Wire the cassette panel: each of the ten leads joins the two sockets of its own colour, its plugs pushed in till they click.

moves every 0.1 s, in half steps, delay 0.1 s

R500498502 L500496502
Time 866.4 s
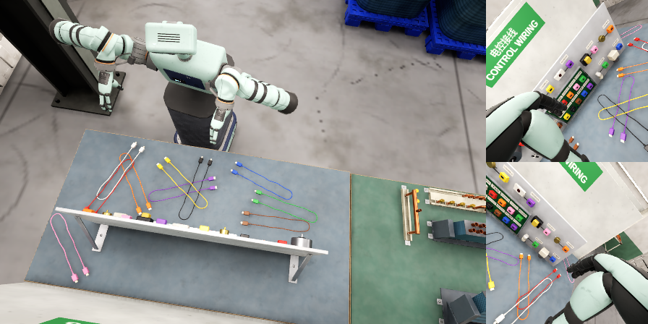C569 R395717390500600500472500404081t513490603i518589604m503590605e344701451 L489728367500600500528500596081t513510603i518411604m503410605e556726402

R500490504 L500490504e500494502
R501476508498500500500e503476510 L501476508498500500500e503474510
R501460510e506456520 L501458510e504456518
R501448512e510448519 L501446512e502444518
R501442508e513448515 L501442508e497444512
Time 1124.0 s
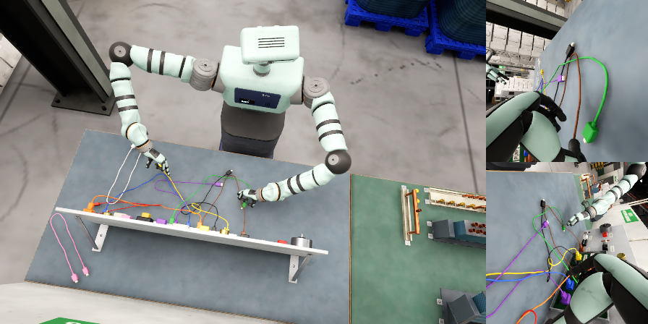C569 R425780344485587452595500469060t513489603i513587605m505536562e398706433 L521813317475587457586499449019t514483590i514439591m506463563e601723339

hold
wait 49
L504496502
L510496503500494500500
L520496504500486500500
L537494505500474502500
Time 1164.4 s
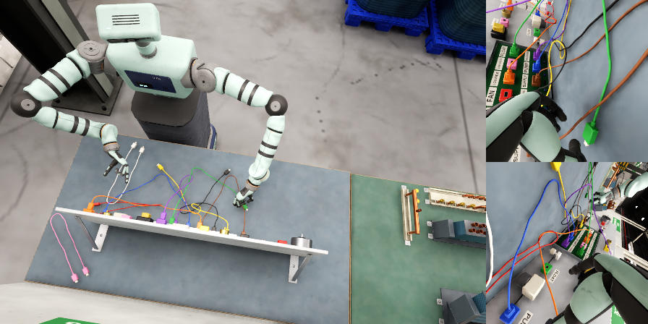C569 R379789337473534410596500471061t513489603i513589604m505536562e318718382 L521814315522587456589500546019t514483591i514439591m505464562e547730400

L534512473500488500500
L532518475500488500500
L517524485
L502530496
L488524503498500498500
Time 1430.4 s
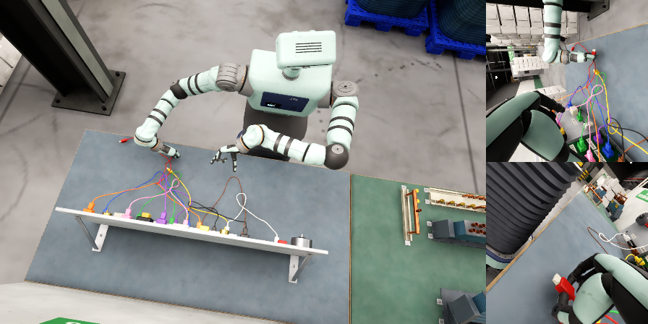C569 R430820376500600500594500467004t515528589i515552593m506537553e440775445 L495760344478571433595500469060t513510603i513411604m505463562e594711339

R500504504
hold
hold
R502500502
R502502502t502515492i504481488
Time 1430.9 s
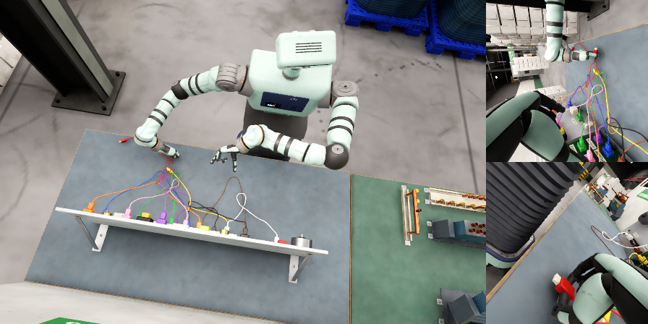C569 R429822377500600500594500466004t515528589i515552593m506537553e441776446 L496760344478571433595500469060t513510603i513411604m505463562e594711339

R502500502t500505498i501493497
Rt500499500i500501500
Rt500499500
Rt500499500i500501500
Rt500498500i500501499
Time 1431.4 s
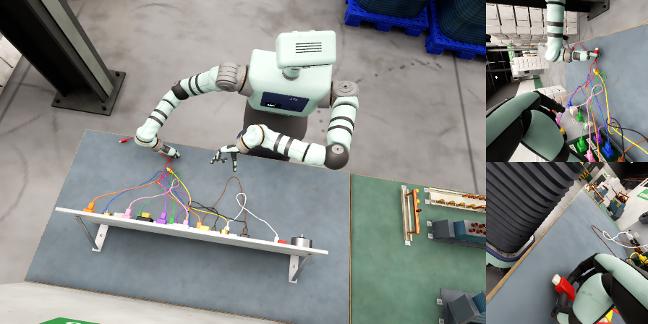C569 R429823378500600500594500466006t515527589i515554594m506537553e441776445 L496760344478571433595500469060t513510603i513411604m505463562e594711339

Rt500496500i500503499
hold
hold
Rt499500500
Rt499499501i499503500m500500502
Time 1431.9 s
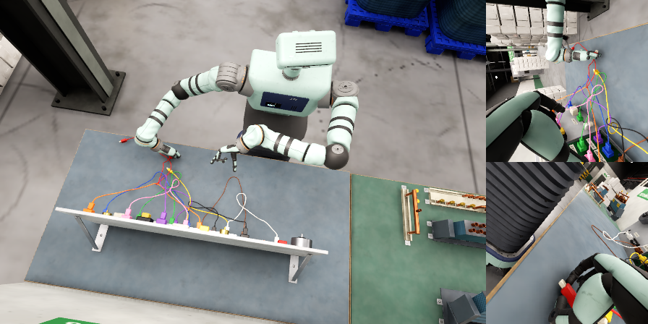C569 R429823378500600500594500466012t515523589i514557593m506537553e441776445 L496760344478571433595500469060t513510603i513411604m505463562e594711339

Rt499498501i499503499m500500505
Ri500502499
Rt500498501i500500499m500500505
Rt500496501i500502500m499501504
R502490502m499500503
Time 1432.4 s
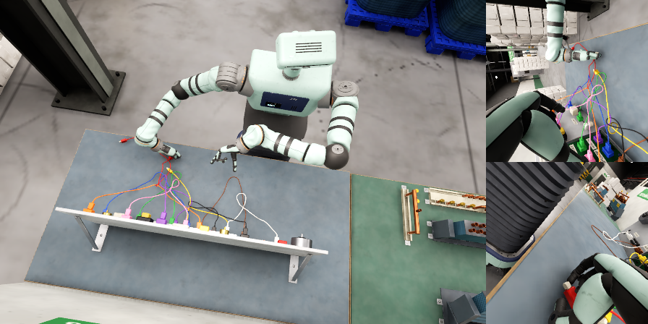C569 R429823377500600500594500466015t514520590i514560592m506537558e441776445 L496760344478571433595500469060t513510603i513411604m505463562e594711339

R502480502m499500504
R500464502m500499503
R496452502498502500500
R481452508494508503500
R461460513490516505500
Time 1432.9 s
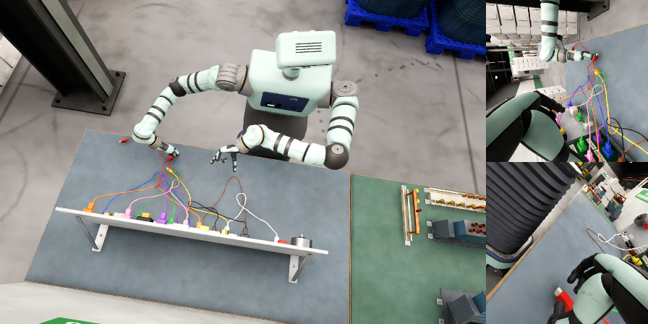C569 R428815378499600499594500465019t514517591i514562592m505537563e439772447 L495760344478571433595500469060t513510603i513411604m505463562e594711339

R434472522485526507500e508502519
R412484528481534510500e515516517
R400492531479538514500e517520511
R394496531477540518500
R392496533480540520500
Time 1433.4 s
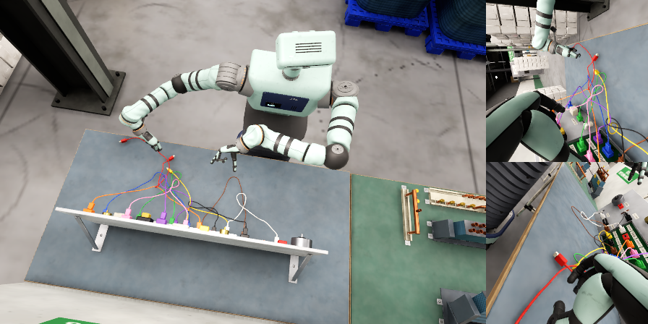C569 R405810383488598484580500440019t514517591i514562592m505537563e441773452 L495760344478571433595500469060t513510603i513411604m505463562e594712339

R394496533482542522500
R396498531482542524500
R400500529484540523500
R418506523490532521500
R439512517493526517500
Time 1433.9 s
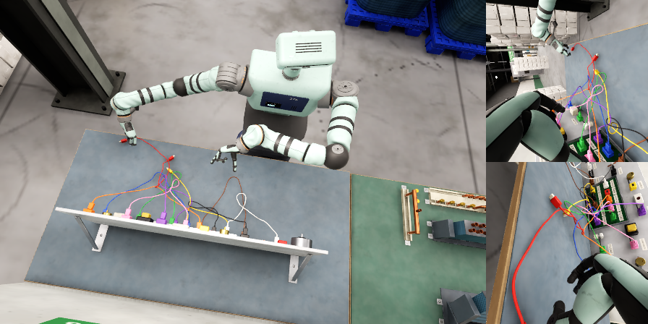C569 R376810391463590477552499415019t514517591i514562592m505537563e442776450 L496760344478571433595500469060t513510603i513411604m505463562e594711339

R465514511497516512500
R486510505499508506500
R498504502
R502498502500500502500
hold
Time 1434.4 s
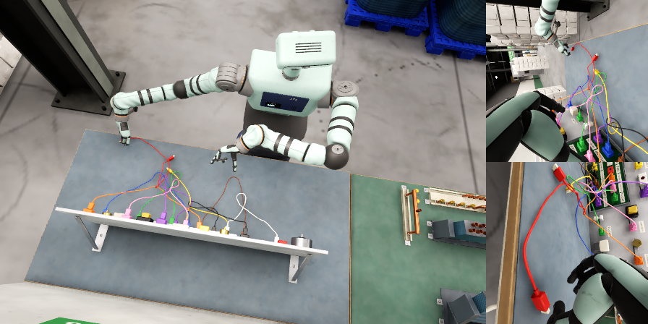C569 R368813393456587479543500410019t514517591i514562592m505537563e443778447 L496760344478571433595500469060t513510603i513411604m505463562e594711339

hold
R499510490500504500500
R496522482500506500500
R499520488
R500516498
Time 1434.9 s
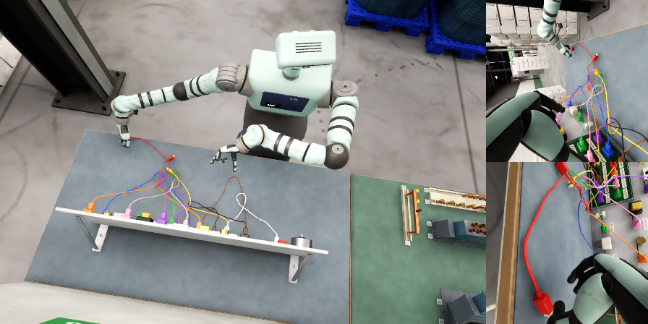C569 R367817390455587480541500409019t514517591i514562592m505537563e443778445 L496760344478571433595500469060t513510603i513411604m505463562e594711339

R499508508
R497498516
R494498521
R492498523
R496494524
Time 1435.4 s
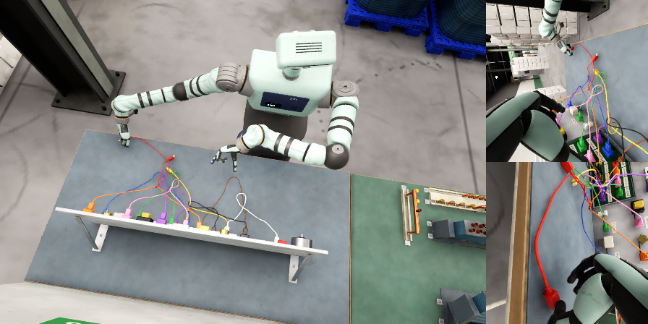C569 R366819393455587480541500409019t513518590i514562592m505537563e442778445 L496760344478571433595500469060t513510603i513411604m505463562e594711339

R498482524t500499500e501498506
R504470520e501498510
R507466513
R505478510
R502490504
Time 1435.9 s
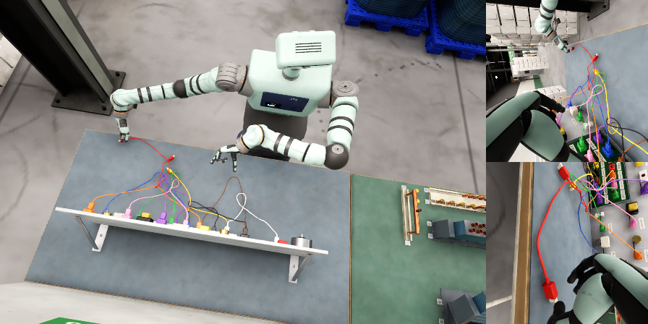C569 R366814398455587480541500409020t514517590i514562592m505537563e443777448 L496760344478571433595500469060t513510603i513411604m505463562e594711339

hold
hold
B500499500
B500491500
B500477500
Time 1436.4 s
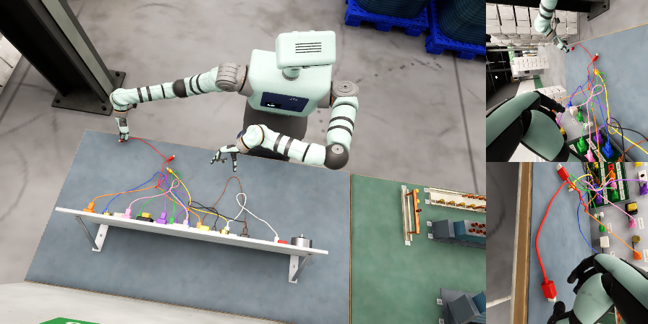C569 R365813398455587480541500409020t514517590i514562592m505537563e442777449 L495760344478571433595500469060t513510603i513411604m505463562e594711339

B500463500
B500453500
B500449500
B500451499
B500458499
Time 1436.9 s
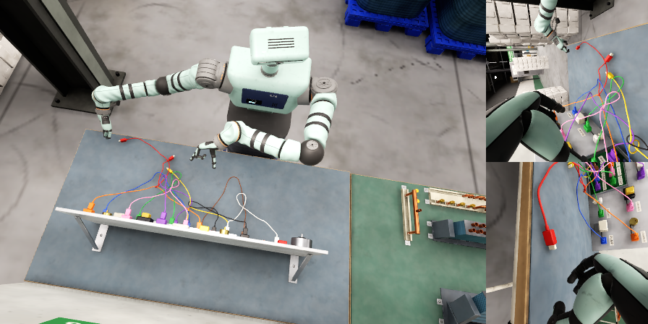C569 R341814402455587480541500409020t514517590i514562592m505537563e422777451 L471761347479571433595499469060t513510603i513411604m505463562e573711342

B500471500
B500486500
hold
hold
hold
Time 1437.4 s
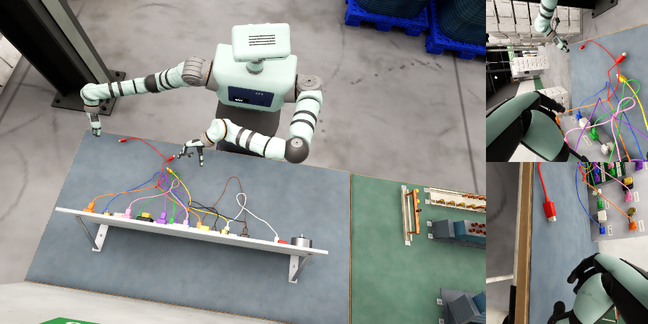C569 R332813403455587480541500409020t514517590i514562592m505537563e409777454 L462760348478571433595500469060t513510603i513411604m505463562e561711343

hold
hold
hold
hold
hold
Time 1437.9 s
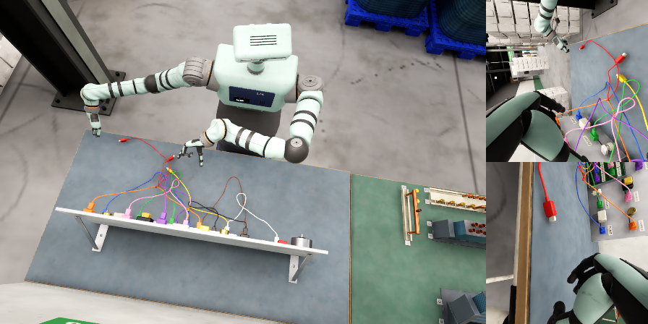C569 R331814403455587480541500409020t514517590i514562592m505537563e409777453 L461760349478571433595500469060t513510603i513411604m505463562e560711344

R514492499502502496500
R524492494505504488500
R539490491510506477500
R555486485513508467500
R567482482515510459500
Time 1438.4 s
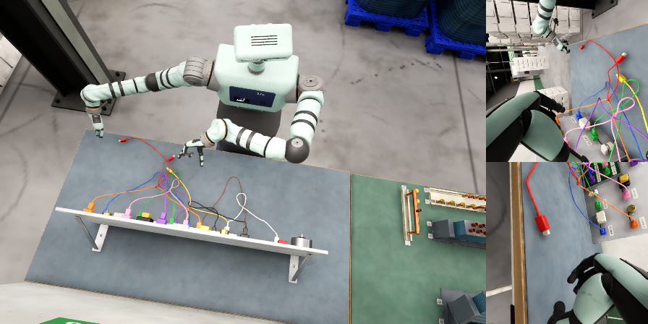C569 R339812402466593487537501407020t514517590i514562592m505537563e409777455 L462760349478571433595500469060t513510603i513411604m505463562e560711343

R573482482516510454500
R573484482514510453500
R571488482512510455500
R559494485511508461500
R545502490508508471500
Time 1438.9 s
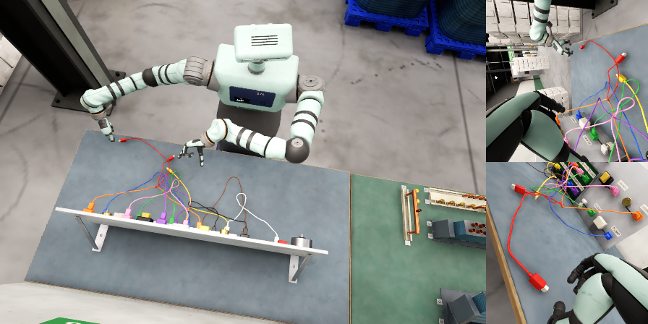C569 R359810397505600502528501404020t514517590i514562592m505537563e406771459 L462760349478571433595500469060t513510603i513411604m505463562e560711343

R528508494502504482500
R514508499
R506502501500500498500
hold
hold
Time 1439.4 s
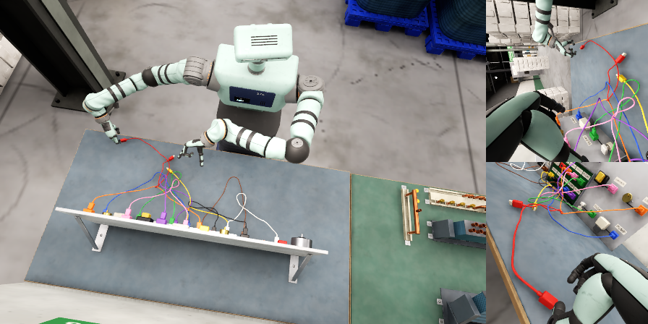C569 R364812395516599505526500403020t514517590i514562592m505537563e406771459 L462760349478571433595500469060t513510603i513411604m505463562e560711343

R500510500500496500500t500503500i500497500
R500524500500492500500t500505500i500495500
R502534502500492500500
R502536502500494500500i501495500
R502526502t501502500e506516479
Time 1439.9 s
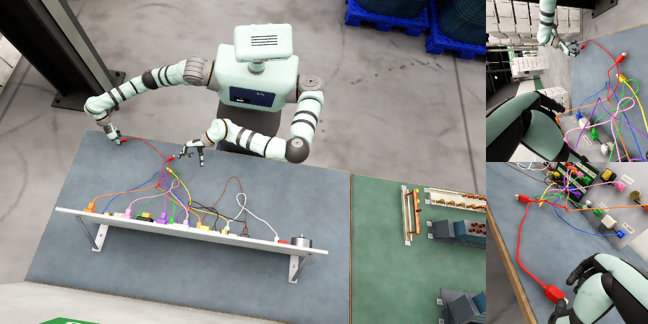C569 R364818395517598505530500405014t514521591i514557592m505537563e406773456 L462760349478571433595500469060t513510603i513411604m505463562e560711343

R502516502t501502500
R502506502t501502500
Rt500500499i500497499m500500499
Rt500507497i501490496m500500498
Rt500503500i500495500m500500499
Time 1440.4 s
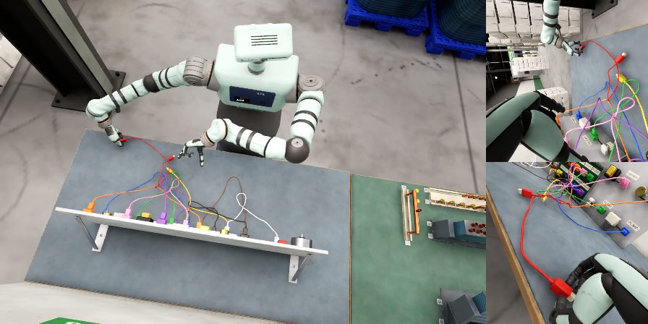C569 R364822395517598506531500405009t515523590i515553591m505537562e407775453 L462760349478571433595500469060t513510603i513411604m505463562e560711344

Rt500503501i500496501m500500501
Rt500502499i500497499m500500501
Rt502513493i503487491m500500498
Rt503522485i505480482
Rt504524484i506478481m500500497
